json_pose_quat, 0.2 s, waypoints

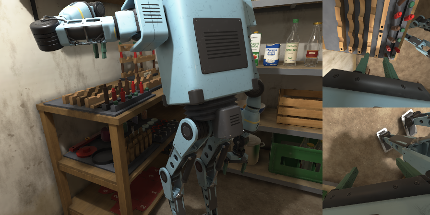R -27 -262 396, 6 14 -99, 30 94 15, 110. L 336 344 1100, 0 1 -100, -87 -48 -1, 41. Base. Camera -741 611 1172, 83 -46 -32, -50 -87 -4
{"right": {"position": [-0.027, -0.262, 0.396], "rotation": [0.018, 0.156, 0.985, 0.071], "gripper": 0.110}, "left": {"position": [0.336, 0.344, 1.100], "rotation": [0.006, -0.861, 0.508, 0.001], "gripper": 0.041}, "base": [0.000, 0.000, 0.000]}

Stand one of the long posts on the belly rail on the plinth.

{"right": {"position": [-0.026, -0.262, 0.396], "rotation": [0.018, 0.156, 0.985, 0.072]}, "left": {"position": [0.336, 0.343, 1.101], "rotation": [0.007, -0.861, 0.508, 0.001]}, "base": [0.003, -0.009, 0.003]}
